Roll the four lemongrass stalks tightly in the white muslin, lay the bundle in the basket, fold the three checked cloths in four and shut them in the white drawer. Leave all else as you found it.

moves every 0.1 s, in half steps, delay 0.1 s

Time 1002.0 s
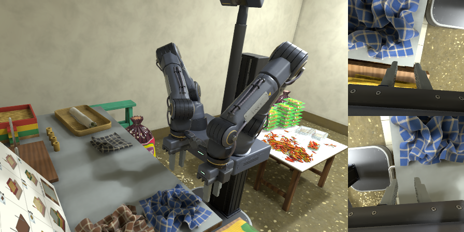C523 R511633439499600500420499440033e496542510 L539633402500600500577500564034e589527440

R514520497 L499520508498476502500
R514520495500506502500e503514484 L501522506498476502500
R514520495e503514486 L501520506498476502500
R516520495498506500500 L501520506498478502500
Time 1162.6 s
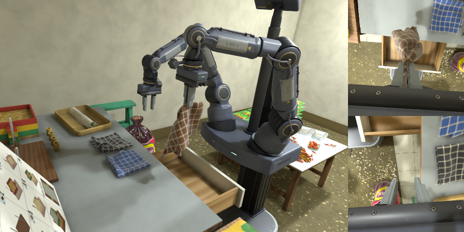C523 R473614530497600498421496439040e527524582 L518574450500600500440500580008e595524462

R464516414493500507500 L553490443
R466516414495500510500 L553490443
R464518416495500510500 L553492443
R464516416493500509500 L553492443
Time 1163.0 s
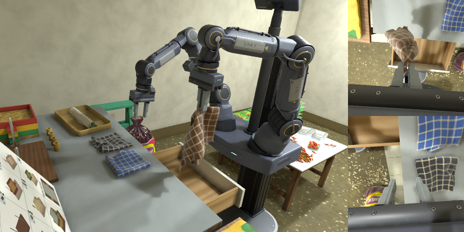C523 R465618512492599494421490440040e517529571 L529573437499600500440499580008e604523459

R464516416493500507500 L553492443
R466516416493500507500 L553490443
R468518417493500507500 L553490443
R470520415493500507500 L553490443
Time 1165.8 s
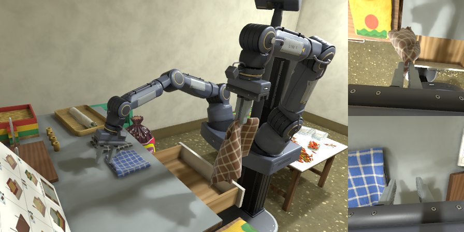C523 R439640451475595482424469442040e502571523 L553569410500600500440500580008e617522454

hold
hold
hold
hold
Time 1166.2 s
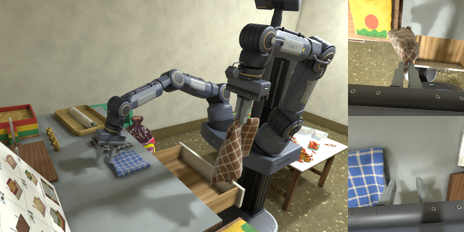C523 R439640451475595482424469442040e502571523 L553569410500600500440500580008e617522454

hold
hold
hold
hold
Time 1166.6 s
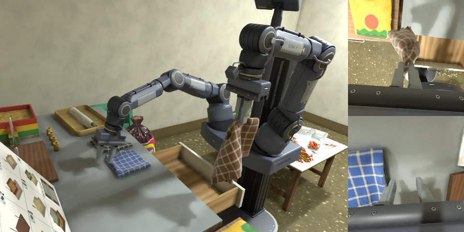C523 R439640451475595482424469442040e502571523 L553569410500600500440500580008e617522454

hold
hold
hold
hold
hold
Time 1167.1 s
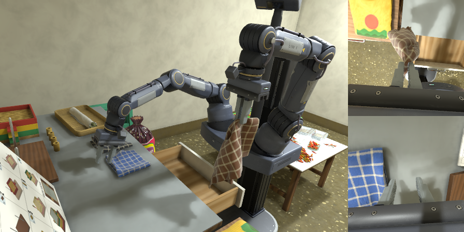C523 R439640451476595482424469442040e502571523 L553569410500600500440500580008e617522454

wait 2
R502506502
R500514500
R500524500
R500528498
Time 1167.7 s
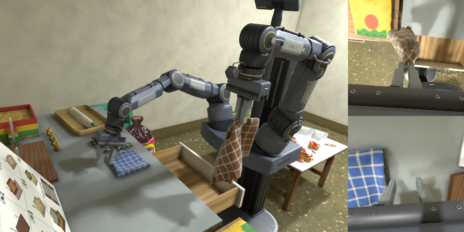C523 R439642451476595482424469442040e502572523 L553569411500600500440500580008e617522454

R504530500
R508526505
R515516513
R520506518
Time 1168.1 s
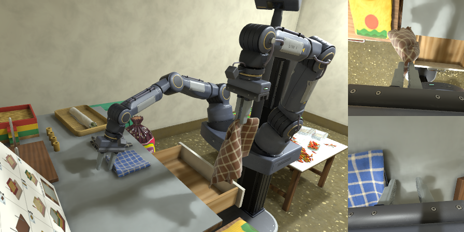C523 R439648451476595482424469442040e501574522 L553569410500600500440500580008e617522454

R526500520
R528498521
R526498520
R524498518
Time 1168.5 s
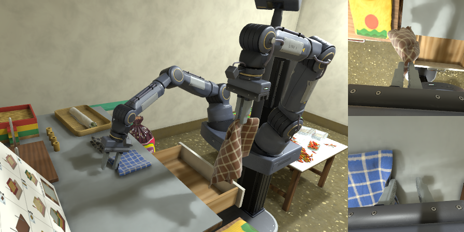C523 R444649454475595481424469442040e501567526 L553569411500600500440500580008e617522454

R519498516
R515498511
hold
hold
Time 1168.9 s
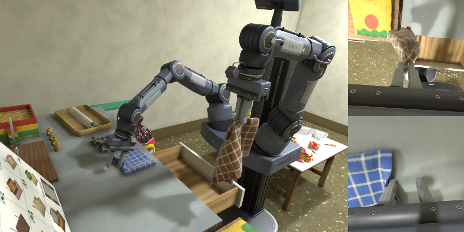C523 R448649457475595481424469442040e502562529 L553569410500600500440500580008e617522454

hold
hold
R507498507
R513498511
R519498516
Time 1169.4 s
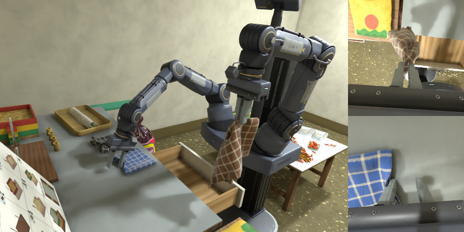C523 R448649458476595482424469442040e502561529 L553569410500600500440500580008e617522454

R522498518
R526498520
R526498520
R526500520
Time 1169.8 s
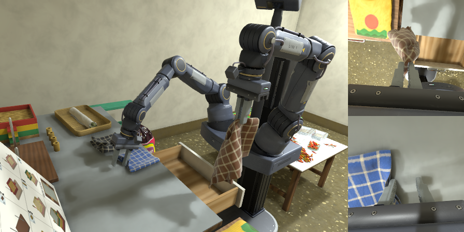C523 R453649461475595481424469442040e503557532 L553569411500600500440500580008e617522454

R526500519
R524498518
R522498518
R519498516
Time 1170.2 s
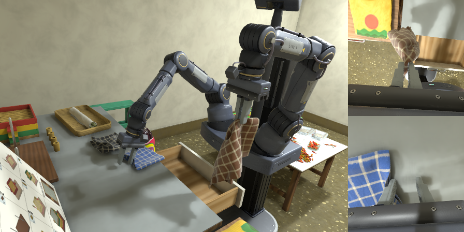C523 R457649464475595481424469442040e505552534 L553569411500600500440500580008e617522454

R513498509
hold
hold
hold
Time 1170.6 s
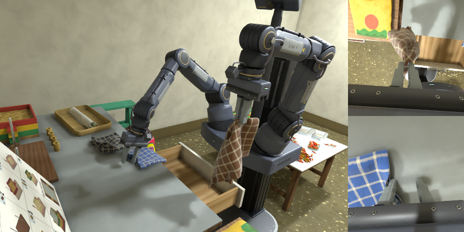C523 R460649467475595481424469442040e506550535 L553569410500600500440500580008e617522454

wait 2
R496484500500500502510
R494466497498500502500
R500448502495500506500
R509442511493500509500
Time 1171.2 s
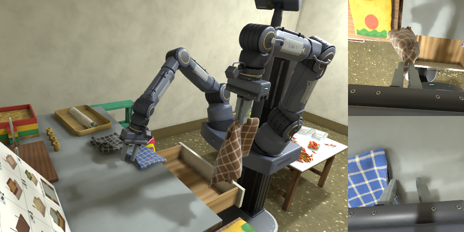C523 R460645466475595481425468443045e507548536 L553569410500600500440500580008e617522454

R522448522491500513500
R535464531489500515500
R545480538486500519500
R550490543486500519500
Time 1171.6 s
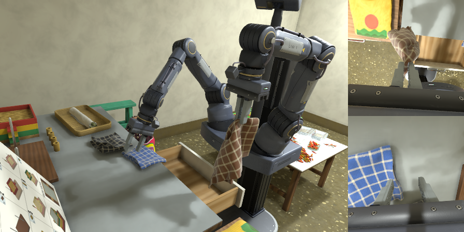C523 R465635471465590474428457445050e514538542 L553569411500600500440500580008e617522454

R554496545486500519500
R552498543486502519500e600458465
R547500536489500515500e620472435
R539504530491500509500e633496406
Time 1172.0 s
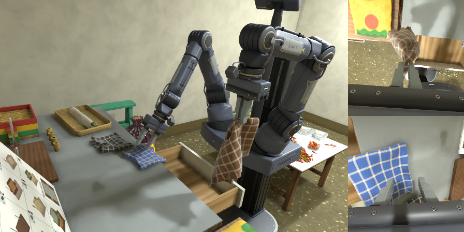C523 R475635480454581465435442451050e531527541 L553569411500600500440500580008e617522454

R528500525493502509500e640520396
R528496525493502511500
R533502531489500515500e625556409 L502498502
R541510538486500519500e619578411
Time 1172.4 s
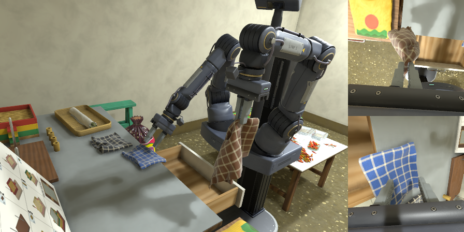C523 R482635485448576461439435454050e559530521 L553569410500600500440500580008e617522454

R544518540484500523500
R546524540484500523500
R544528540484500523500
R541530538484500523500
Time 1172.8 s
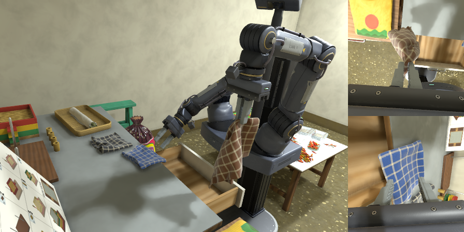C523 R492640493438562453450422462050e582548504 L553569410500600500440500580008e617522454

R528536525486500519500
R513546515489500515500
R503544506491500509500
R498532502493500507500e508568483
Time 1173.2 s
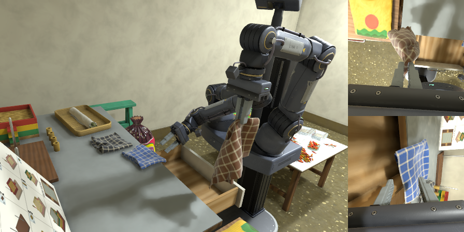C523 R497648497431549448461413469050e593573494 L553569410500600500440500580008e617522454

R498516500e507538493
hold
hold
hold
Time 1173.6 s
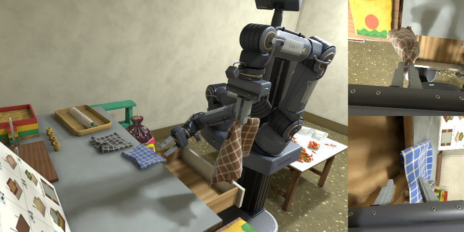C523 R496651497430547447463412471050e594583492 L553569410500600500440500580008e617522454

hold
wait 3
R492502501500496500500
R486504501500490500500
R480504498500484500500
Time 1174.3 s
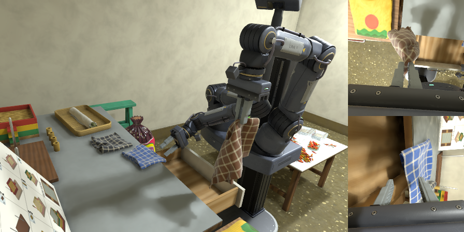C523 R496651497430547446463412471050e592583492 L553569410500600500440500580008e617522454

R478504494498482500500
R477504490498486500500
R477500484
R478498482500498500500
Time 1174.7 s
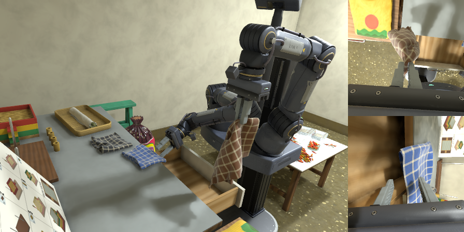C523 R491653495437547438466412467050e582588488 L553569410500600500440500580008e617522454

R480498480500498500500
R483498486
R489498493
R496498498
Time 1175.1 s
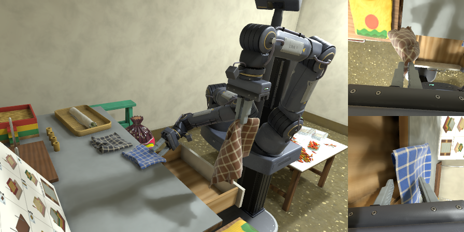C523 R487652491438547437467412467050e579587488 L553569410500600500440500580008e617522454

hold
hold
R500500502
R500500502500500500492
R500496502
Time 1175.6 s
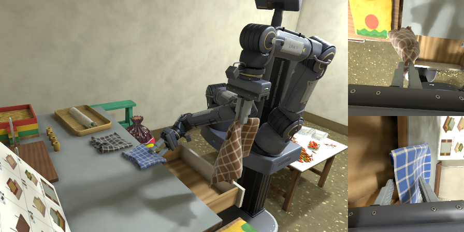C523 R486652491437547438467412467050e578586488 L553569410500600500440500580008e617522454

R498492502
R498492502502500498500
R498492502
R500492500502500496492
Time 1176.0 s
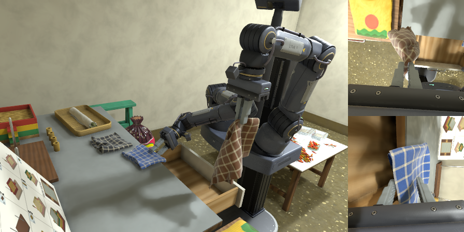C523 R486651491438548438466412466042e578585488 L553569410500600500440500580008e617522454

R500492500502500496500
R498492500502500498492
R498496500
R500498500500500500492
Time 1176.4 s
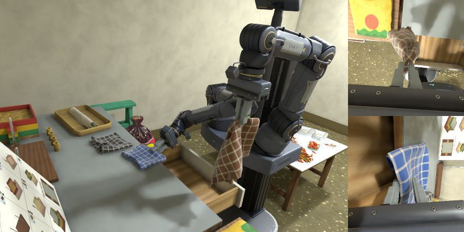C523 R486650490439550439465413464026e578582489 L553569410500600500440500580008e617522454

hold
R500498502500500500492
hold
R500500502500500500496
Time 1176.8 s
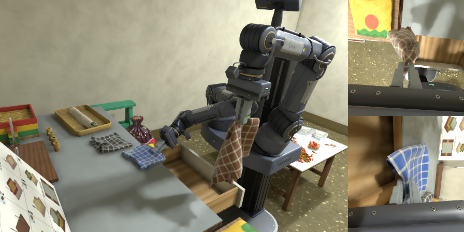C523 R486650490439550439465413464011e578581489 L553569410500600500440500580008e617522454

hold
R502500504498500500497
hold
R500498502500500500497
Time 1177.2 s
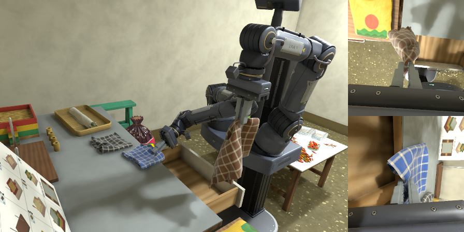C523 R486650490439550439465413465008e578582489 L553569410500600500440500580008e617522454

Re504506500
hold
hold
hold
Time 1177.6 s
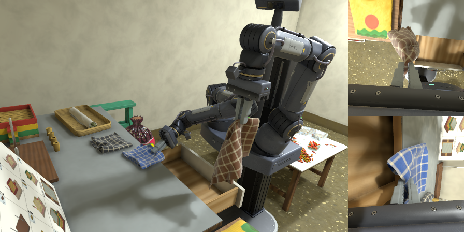C523 R486650490439550439465413464007e579582489 L553569410500600500440500580008e617522454

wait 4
R500500502500500500519
hold
hold
R502498504
hold
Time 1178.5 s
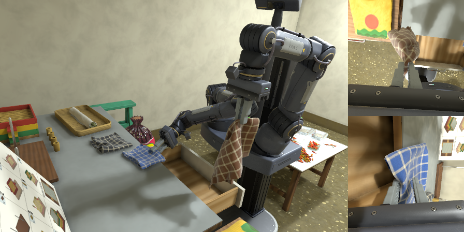C523 R486650490439550439465413464026e579583489 L553569410500600500440500580008e617522454

hold
R500496500498500502500
R498490500496500504500
R500488502491500507500
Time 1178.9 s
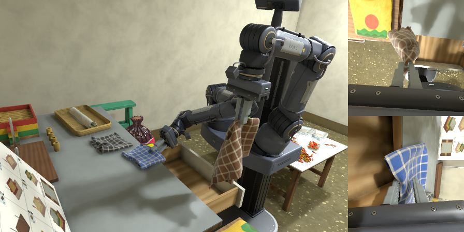C523 R486649490438549438466413465026e579583489 L553569410500600500440500580008e617522454

R502490504489500511500
R505496507487500513500
R505496507487500515500e498530496
R505498509489500511500
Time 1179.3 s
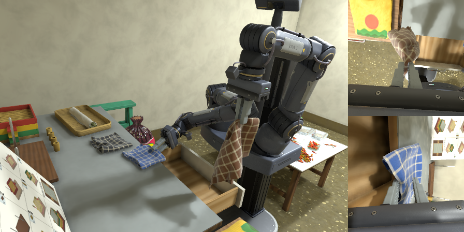C523 R486648490435539435472408472026e579587488 L553569410500600500440500580008e617522454

R501498506493500505500
hold
hold
hold
R502502502500502500530
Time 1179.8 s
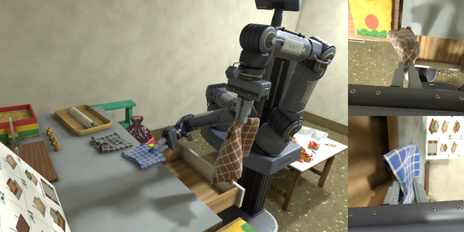C523 R486648491434534433476406476026e579590488 L553569410500600500440500580008e617522454

R504506502500504500500
R506510501500504500500
R506512501500506500500
R504514500500506500500
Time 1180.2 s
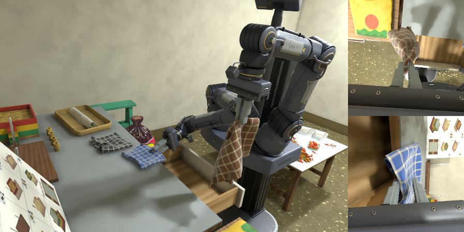C523 R487649491432534435475406476033e580590488 L553569410500600500440500580008e617522454

R502512498500504500500
R496510496
R493506493
R490502495
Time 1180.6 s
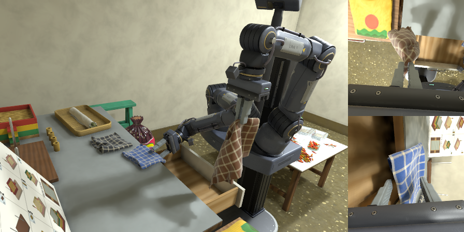C523 R487652490430534437475406477056e582591488 L553569410500600500440500580008e617522454

R491500493
R493498493
R494498497
R498500502
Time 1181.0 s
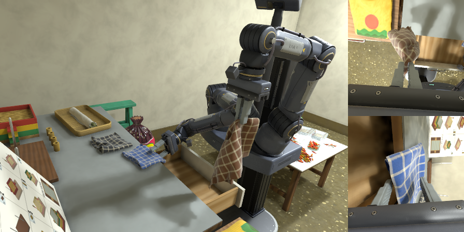C523 R485652488430534437475406477056e581591488 L553569410500600500440500580008e617522454

R500500502
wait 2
R502498504500500500492
R503496506
R505496507
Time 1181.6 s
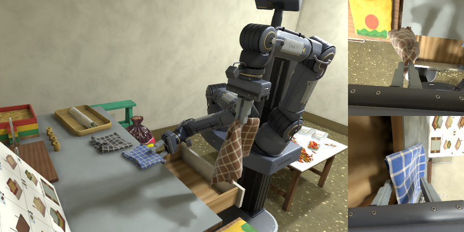C523 R485652488430534437475406477055e580591488 L553569410500600500440500580008e617522454

R505494507500500500492
R506494505
R506494505498500500492
R506494505
